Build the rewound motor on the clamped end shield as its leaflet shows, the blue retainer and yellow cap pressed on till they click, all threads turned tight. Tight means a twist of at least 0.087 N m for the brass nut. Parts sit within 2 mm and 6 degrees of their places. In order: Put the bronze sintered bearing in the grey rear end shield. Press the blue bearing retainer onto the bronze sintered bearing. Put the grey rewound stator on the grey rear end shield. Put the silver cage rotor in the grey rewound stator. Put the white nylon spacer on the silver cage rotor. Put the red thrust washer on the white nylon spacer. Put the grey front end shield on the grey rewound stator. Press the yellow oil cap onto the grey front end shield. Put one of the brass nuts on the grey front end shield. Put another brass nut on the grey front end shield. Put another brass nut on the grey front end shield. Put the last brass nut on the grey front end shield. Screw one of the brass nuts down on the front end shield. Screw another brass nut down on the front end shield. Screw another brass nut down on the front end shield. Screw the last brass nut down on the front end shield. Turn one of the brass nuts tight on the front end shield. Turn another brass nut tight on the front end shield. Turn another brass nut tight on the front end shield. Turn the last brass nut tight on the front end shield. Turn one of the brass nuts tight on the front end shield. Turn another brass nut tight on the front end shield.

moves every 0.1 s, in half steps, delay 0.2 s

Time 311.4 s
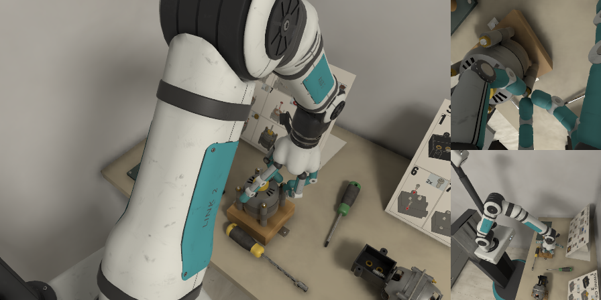C547 R524676385478597499578517440012t500486633i606465635m509511633r492512633l393465635e499541327

R500498497506482501500t500505500i501500499m497496500r503496500
Rt500505500m499499500r503495500
Rt500503497i499500501m497496496r503496496l500500501
Rt500503496i497501502l501500501
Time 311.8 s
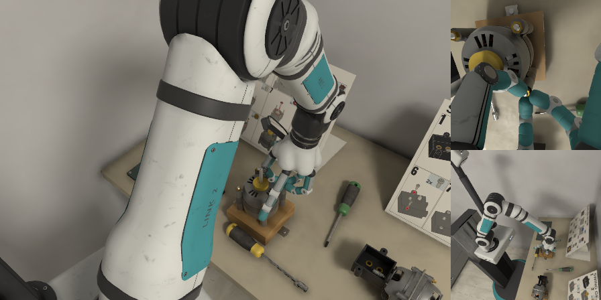C547 R524676385478597499595522478007t500489633i613463629m507509634r493510634l388464629e499540327

Ri496501504l503501503
Rt500504496i496501504m496496496l505502505
Rt500505496i496501504l505502504
Ri499501501l504501504
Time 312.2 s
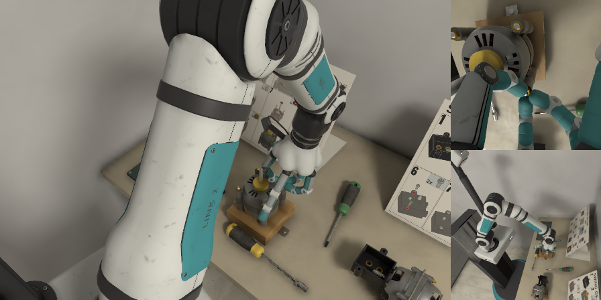C547 R524676385478597499595522478006t500489633i610464631m507509633r494509633l389464630e499540326

Rt500506495m495495495r503496496
Ri500500499r504496496l503501502
Rt500507495m495494495l501500501
Rt500508494i501500499m495494494r504495495l501500501
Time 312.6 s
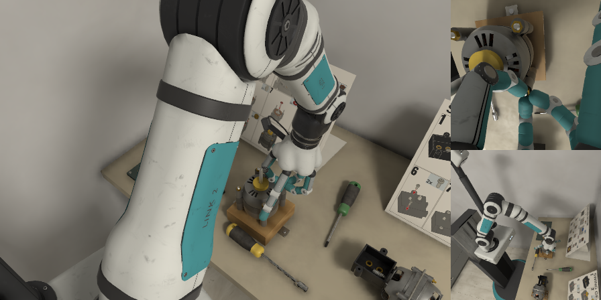C547 R524676385478597499595522478006t500489633i607465634m507509633r493509633l393465634e499540326

Ri502499498m494493494l502501501
Rt500508493m494493493r505494494l499500499
Rt500509493i502499498l500500499
Rt500509492m494493493l503501502
